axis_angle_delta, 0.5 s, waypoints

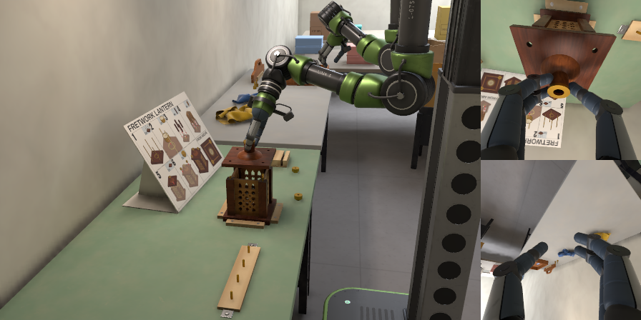R 273 -558 1103, 25 -43 -87, 78 62 -9, 40, tips 0 -29 146, 12 28 147, -12 28 147. L 455 163 1000, 35 -2 -94, 0 100 -2, 21, tips 0 19 144, 12 -20 146, -12 -19 146. Base. Camera 197 1335 1441, 22 -90 -38, -97 -23 -3

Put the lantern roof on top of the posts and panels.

right position: 0.0 0.0 0.0; rotation: 0.33 -0.94 -0.03 0.1; thumb: 0.0 0.0 0.0; index: 0.0 0.0 0.0; middle: 0.0 0.0 0.0
left position: 0.1 -0.1 -3.0; rotation: 0.70 -0.26 -0.66 0.7; gripper: 0.6; thumb: 0.0 -1.1 -0.4; index: 0.0 0.8 -0.3; middle: 0.0 1.2 -0.4
base: 0.0 0.0 0.0
